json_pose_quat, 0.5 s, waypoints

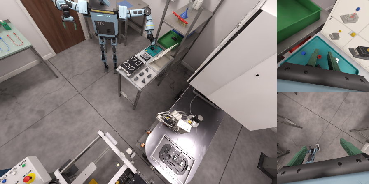R 279 -394 314, 28 0 -96, -1 -100 0, 110. L 206 797 72, 18 69 -70, 97 -24 1, 32. Base. Camera 1675 254 1337, -45 14 -88, 5 99 14
{"right": {"position": [0.279, -0.394, 0.314], "rotation": [0.001, 0.990, -0.003, 0.144], "gripper": 0.110}, "left": {"position": [0.206, 0.797, 0.072], "rotation": [0.237, -0.723, -0.571, -0.308], "gripper": 0.032}, "base": [0.000, 0.000, 0.000]}

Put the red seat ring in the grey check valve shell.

{"left": {"position": [0.202, 0.802, 0.021], "rotation": [0.242, -0.719, -0.576, -0.304]}}
